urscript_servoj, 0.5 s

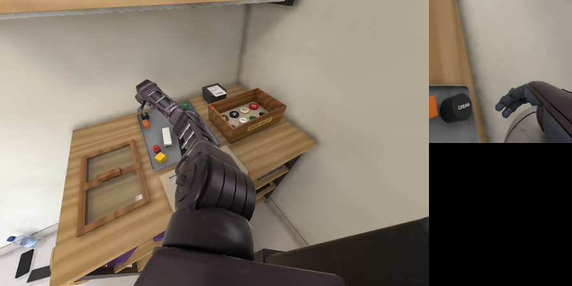R joints 35 57 3 52 30 -52 -15, 490 -685 85, 0 -43 -90, 92 -36 18, 53, tips 13 6 105, 20 72 106, 5 72 105, -8 34 55, -18 33 50. Torso joints 667. Base. Head -83 49. Camera 60 -81 525, 8 -65 -75, -99 -12 0
servoj([0.6194, 1.0033, 0.0459, 0.9131, 0.5203, -0.9003, -0.2566])
rq_move(87)
set_thumb([0.013, 0.006, 0.105])
set_index([0.020, 0.072, 0.106])
set_middle([0.005, 0.072, 0.105])
set_ring([-0.008, 0.034, 0.055])
set_little([-0.018, 0.033, 0.050])
set_torso([0.667])
set_base([0.000, 0.000, 0.0000])
set_head([-1.4484, 0.8494])

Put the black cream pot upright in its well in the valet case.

servoj([0.7680, 0.9500, -0.0426, 0.8547, 0.4764, -0.8782, -0.3320])
set_index([0.020, 0.073, 0.106])
set_middle([0.005, 0.071, 0.105])
